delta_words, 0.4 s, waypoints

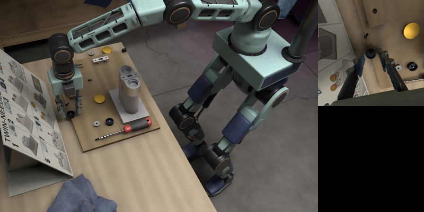R -212 1007 791, 1 100 0, 91 0 41, 40. Camera 1851, 7 77 64, 100 -9 0

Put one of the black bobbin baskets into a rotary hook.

R left 1 down 2 tipaway 0 close 15
